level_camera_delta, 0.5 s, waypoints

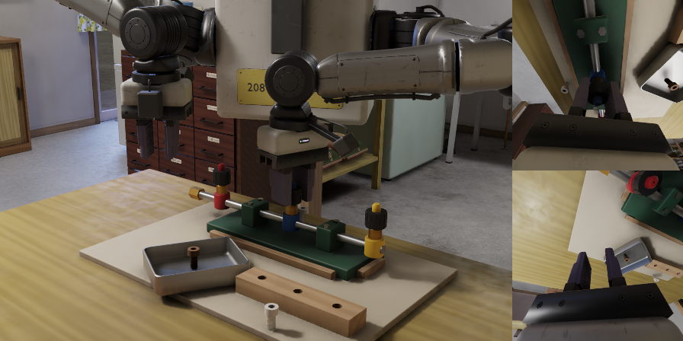R -146 261 965, 0 100 0, 99 0 -13, 26. L 54 322 937, 0 100 0, -84 0 -54, 27. Base. Camera 417, 0 29 96, 100 0 0

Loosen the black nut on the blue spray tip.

L500500500500446500510 B500500500
